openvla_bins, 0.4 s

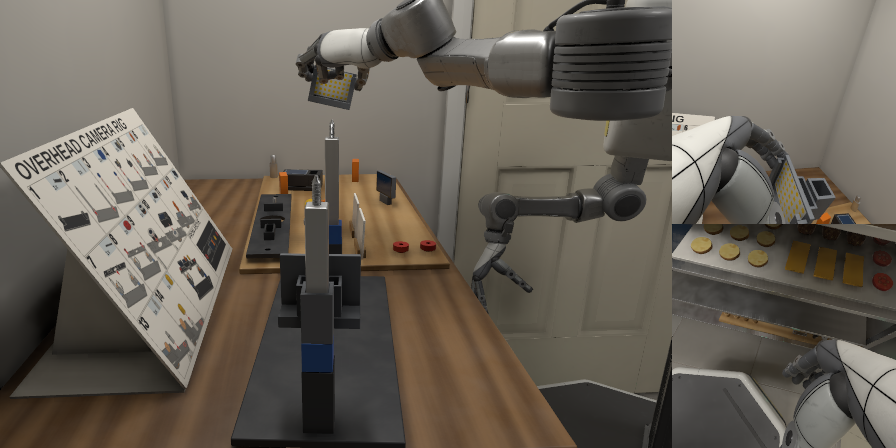R 426 191 1339, 52 85 -7, -81 52 28, 104, tips 9 -10 133, 25 112 135, 7 113 135, -11 113 131. L -3 -271 982, -14 32 94, 98 19 8, 74, tips 11 -5 134, 25 -95 136, 7 -96 135, -11 -47 60. Base. Camera 1177, 0 -94 -33

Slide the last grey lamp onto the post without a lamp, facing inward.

128 128 128 128 128 128 255 128 128 128 128 128 128 128 128 128 128 128 128 126 141 56 128 131 118 147 127 128 128 129 128 128 128 128 128 128 128 128 128 128 128
